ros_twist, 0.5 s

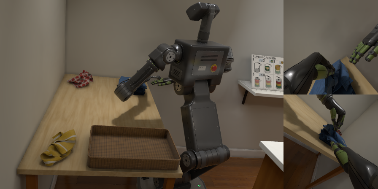R 420 -55 27, 18 21 -96, 45 85 27, 30, tips 55 104 75, 27 144 97, 4 153 102, -18 145 97, -40 123 85. L 447 120 112, 56 -24 -80, -75 27 -61, 0, tips 15 -46 125, 22 -51 126, 1 -51 128, -13 -47 122, -28 -49 109. Base. Camera -1130 977 722, 81 -45 -38, -43 -89 13

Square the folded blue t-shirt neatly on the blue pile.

right_twist: {linear: {x: 0.000, y: 0.004, z: 0.006}, angular: {x: -0.01, y: 0.01, z: 0.00}}
right_gripper: {position: 0.029}
right_thumb: {thumb_x: 0.000, thumb_y: 0.000, thumb_z: 0.000}
right_index: {index_x: 0.000, index_y: 0.000, index_z: 0.000}
right_middle: {middle_x: 0.000, middle_y: 0.000, middle_z: 0.000}
right_ring: {ring_x: 0.000, ring_y: 0.000, ring_z: 0.000}
right_little: {little_x: 0.000, little_y: 0.000, little_z: 0.000}
left_twist: {linear: {x: 0.006, y: 0.003, z: 0.005}, angular: {x: 0.00, y: 0.00, z: 0.00}}
left_gripper: {position: 0.000}
left_thumb: {thumb_x: 0.000, thumb_y: 0.000, thumb_z: 0.000}
left_index: {index_x: 0.000, index_y: 0.000, index_z: 0.000}
left_middle: {middle_x: 0.000, middle_y: 0.000, middle_z: 0.000}
left_ring: {ring_x: 0.000, ring_y: 0.000, ring_z: 0.000}
left_little: {little_x: 0.000, little_y: 0.000, little_z: 0.000}
cmd_vel: {linear: {x: 0.000, y: 0.000}, angular: {z: 0.000}}
